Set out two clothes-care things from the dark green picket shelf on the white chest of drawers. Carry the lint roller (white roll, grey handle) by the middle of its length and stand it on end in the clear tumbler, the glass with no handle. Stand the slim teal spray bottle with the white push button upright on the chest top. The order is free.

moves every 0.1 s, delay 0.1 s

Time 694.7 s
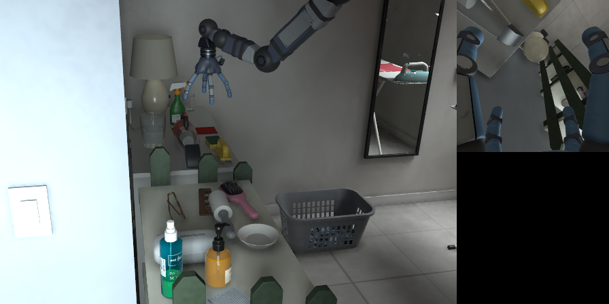C521 R484618709500600500521500402150t500414647i586500647m500586647r414500647e537576673

hold
B499503500
B495512500
B490523500
B484535500
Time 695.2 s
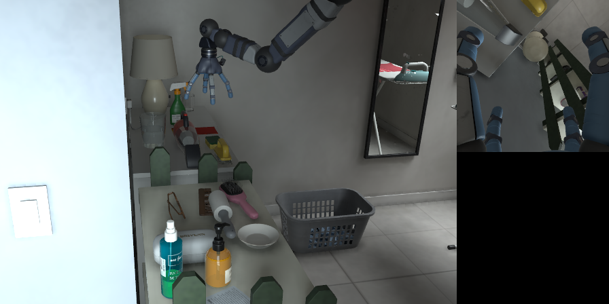C521 R486618707500600500521500402150t500414647i586500647m500586647r414500647e538576672

B480545500
B477552500
B475557500
B474560500
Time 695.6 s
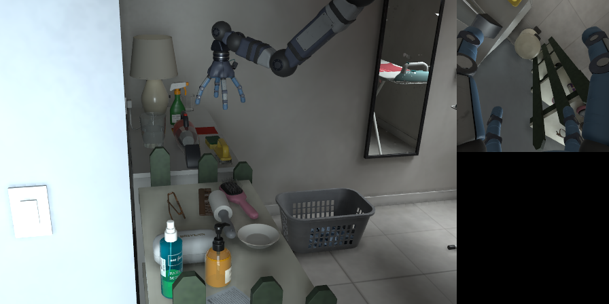C521 R498618690500600500521500402150t500414647i586500647m500586647r414500647e549576656

B474560500
B475557500
B477552500
B480546500
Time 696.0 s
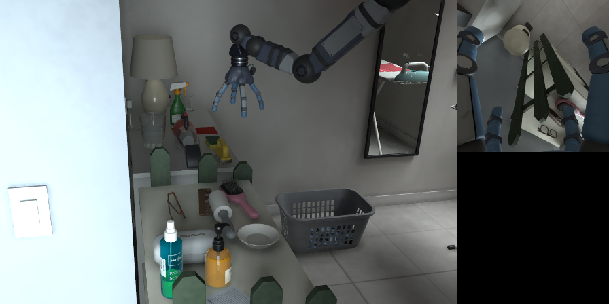C521 R514618667500600500521500402150t500414647i586500647m500586647r414500647e565576634

B484537500
B488526500
B493514500
hold
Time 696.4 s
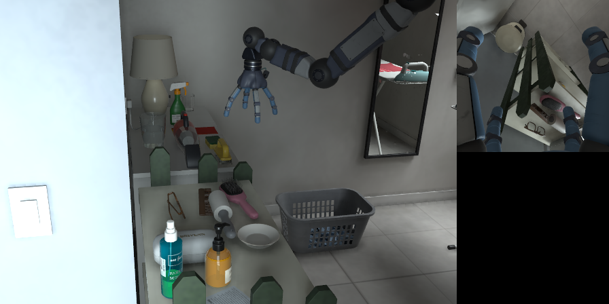C521 R524618654500600500521500402150t500414647i586500647m500586647r414500647e576576619

hold
hold
hold
hold
R501500496503504506500t500501500i499500500m500499500r501500500
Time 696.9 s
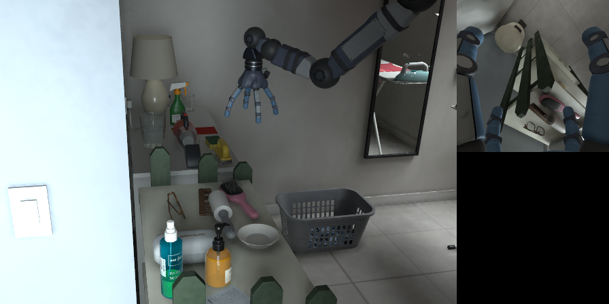C521 R524618654500600500521500402150t500414647i586500647m500586647r414500647e577576618

R502501492507508512500t500505500i495500500m500495500r505500500
R503502486508513515500t500508500i492500500m500492500r508500500
R502501484507517517500t500510500i490500500m500490500r510500500
R503501481504520518500t500510500i490500500m500490500r510500500
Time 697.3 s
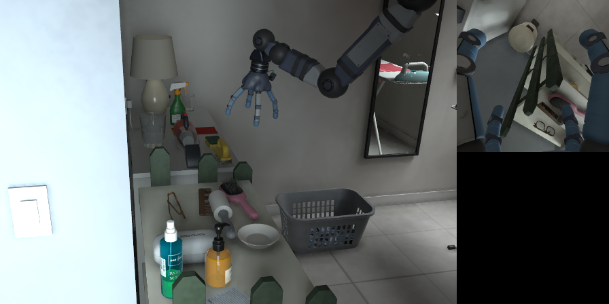C521 R524618652486599509510510401146t500419647i581500647m500581647r419500647e584583612

R504502479501521518500t500508500i490500500m500490500r510500500
R503502478498522518500t500506500i489500500m500489500r511500500
R502502477496522517500t500505500i489500500m500489500r511500500
R502501478494521517500t500506500i490500500m500490500r510500500
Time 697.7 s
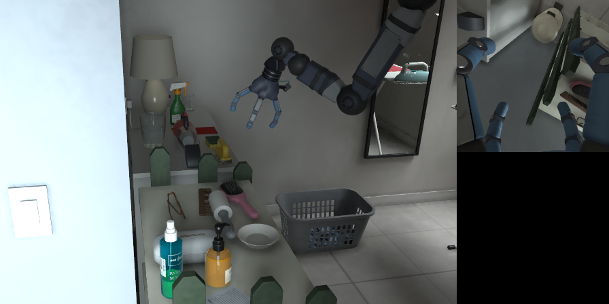C521 R525619643466592519476511404122t500430647i568500647m500568647r432500647e597593601

R502501477493521517500t500507500i496500500m500496500r504500500
R503502477491521516500t500508500i496500500m500496500r504500500
R503502477489520516500t500498500
R502502477487519516500t500503500i488500499m500488499r512500499
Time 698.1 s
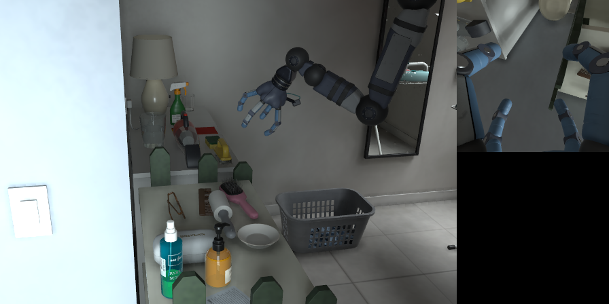C521 R525619634451584524446493416106t500438647i560500647m500560647r440500647e609597593

R502502476486519516500t500499500i499500500m500499500r501500500
R501502474485518515500t500505500
R502502474484517514500
R501503472482516514500
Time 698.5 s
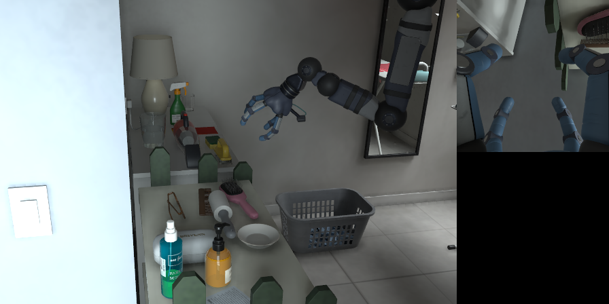C521 R526619624439576523431463438101t500439647i556500647m500556647r444500647e621599587

R501504469480515513500
R500505467478514512500
R499505465478513511500
R499507463477513510500
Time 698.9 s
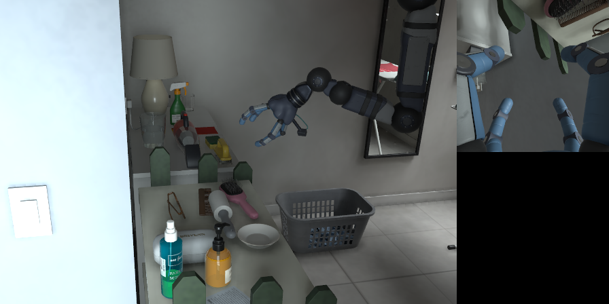C521 R526621611430569519429437469100t500442647i558500647m500558647r442500647e631599584

R498509461476513509500
R497510457476512507500
R496512451476511506500
R494514445476510504500
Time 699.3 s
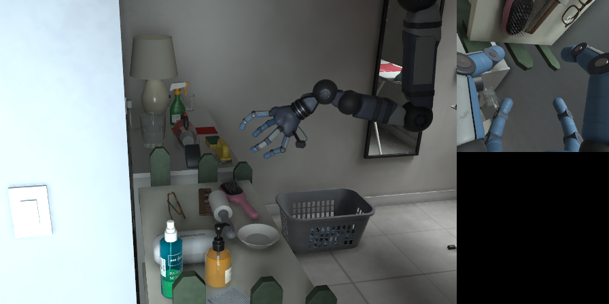C521 R524624595424564510436423506100t500442647i558500647m500558647r442500647e637598585

R493516441477510503500
R491517439479509502500
R492518440482508501500
R493516444485507500500
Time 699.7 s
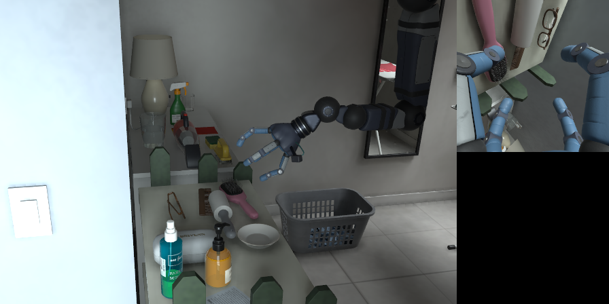C521 R521631570421561501444428541100t500442647i558500647m500558647r442500647e632599589

R494514449488506499500
R495512458491505499500
R496509468494503500500
R498506483
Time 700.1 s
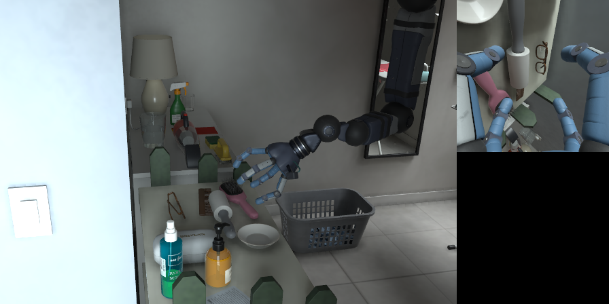C521 R518637549421561498449437559100t500442647i558500647m500558647r442500647e622599582

R499502494
hold
hold
hold
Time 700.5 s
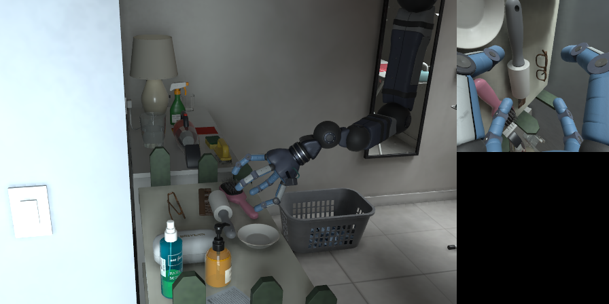C521 R517638544421561497450438561100t500442647i558500647m500558647r442500647e620599580

hold
R500500501
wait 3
Rt500515500i490500500m500499500r501500500
hold
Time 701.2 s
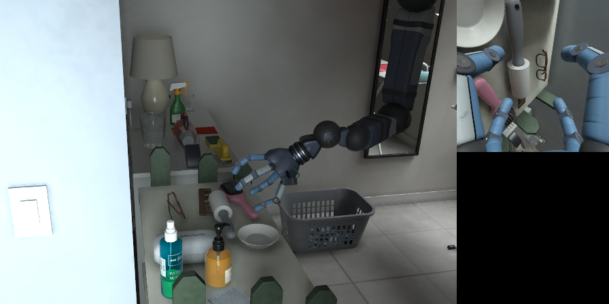C521 R517638544421561497450438560100t500442647i558500647m500558647r442500647e620599580

Rt500514500i491500500
Rt500512499i492500500
Ri493500500
Ri493500500
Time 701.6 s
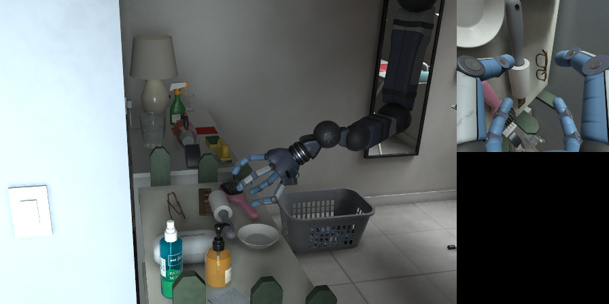C521 R517638544421561497450438560082t500459647i548500647m500557647r443500647e620599580

Ri493500500
Ri493500500
Ri493500500
Ri494500499
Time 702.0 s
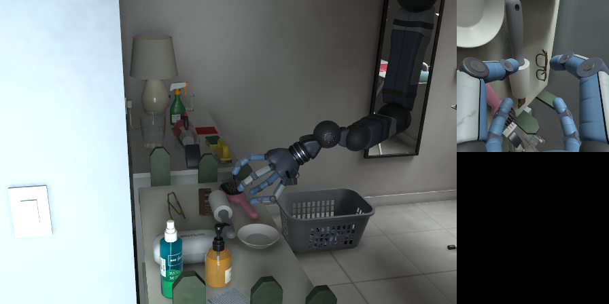C521 R517638544421561497450438560077t500464646i539500647m500557647r443500647e620599580

hold
hold
R494505500500501495500i499500500
R488510499501501490500
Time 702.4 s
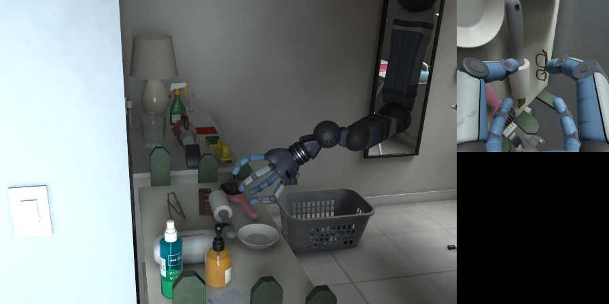C521 R517639545421561497450438560077t500464646i534500646m500557647r443500647e620599580

R483513497502501486500
R483517497502500483500
R481519497502500483500
R481522498503500484500
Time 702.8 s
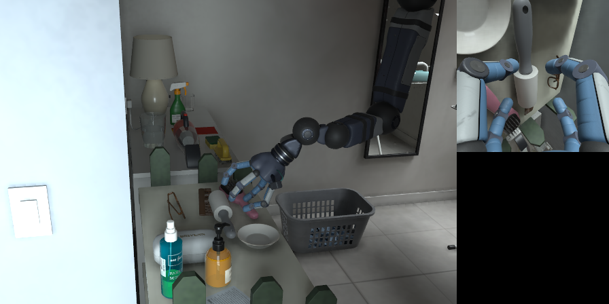C521 R510646544436577499438449560077t500464646i533500646m500557647r443500647e610597573

R484524497502500488500
R487523498501500491500
R491520499501500493500
R492514498500500495500
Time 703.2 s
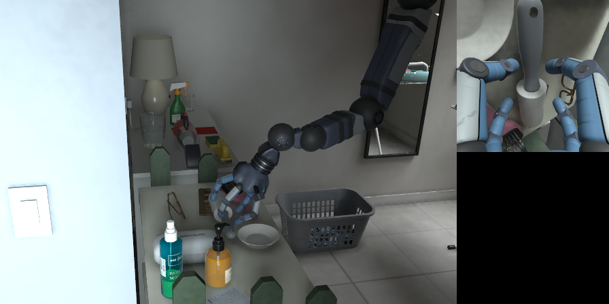C521 R504656543449586502431458559077t500464646i533500646m500557647r443500647e596592567

R497508499
hold
R500500500
hold
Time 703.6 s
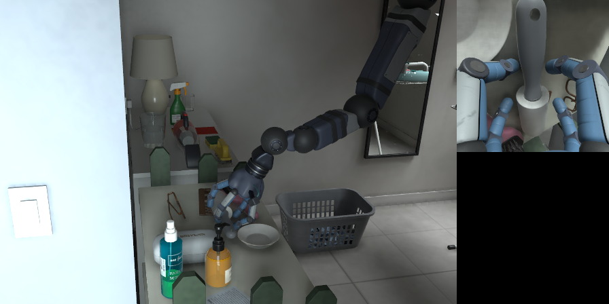C521 R503659543452588501429461559077t500464646i533500646m500557647r443500647e592590566

Rt500501500i499500500m500499499r501500499
R500500499501499500500t500504500i495500500m500496499r504500499
Rt500504500m500495500r505500500
R499500499500499500500t500504500i495500500m500495500r505500500
Rt500504500i495500500m500495500r505500500
Rt500504500i495500500m500495500r505500500
